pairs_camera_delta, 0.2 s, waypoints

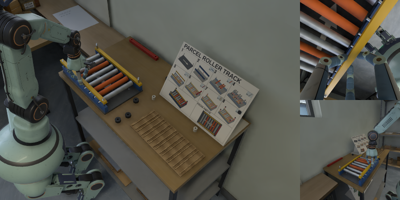R -344 -107 1458, 3 66 75, -74 52 -42, 30, tips 0 -15 147, 23 14 147, -23 14 146. Base. Camera 1108, 0 -66 -75

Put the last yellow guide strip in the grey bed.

position x=+0 y=+13 z=+14 grip=-14 thumb thumb_x=+0 thumb_y=+10 thumb_z=-5 index index_x=-2 index_y=-8 index_z=-2 middle middle_x=+2 middle_y=-8 middle_z=-2 | base forward=+0 left=+0 turn_left=+0.0
